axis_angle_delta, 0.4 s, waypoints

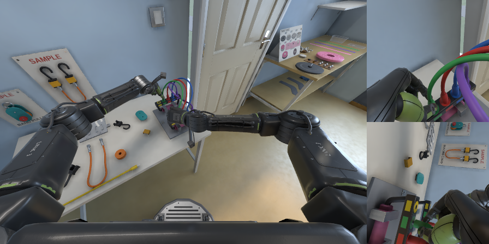R 544 35 910, 78 -7 -62, 10 99 2, 2, tips 18 34 124, 16 57 126, 7 45 62, -10 43 56, -22 42 51. L 706 129 916, 17 -37 -91, -95 -31 -4, 0, tips 17 -37 124, 16 -59 125, 7 -45 63, -10 -42 56, -22 -41 51. Base. Head 0 50. Camera 97 0 1392, 64 0 -77, 0 -100 0

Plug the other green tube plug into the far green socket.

right position: 0.1 0.1 -0.1; rotation: 0.02 0.98 0.18 0.2; gripper: 0.0; thumb: 0.3 2.7 -1.2; index: 0.6 -2.8 -1.4; middle: 0.0 0.1 0.0; ring: 0.0 0.0 0.0; little: 0.0 0.0 -0.1
left position: -0.4 0.3 -2.2; rotation: 0.45 0.89 0.08 1.6; thumb: 0.2 -3.2 -1.7; index: 0.7 3.2 -1.7; middle: 0.0 0.0 0.0; ring: 0.0 0.0 0.0; little: 0.1 0.1 0.1
base: 0.0 0.0 0.0
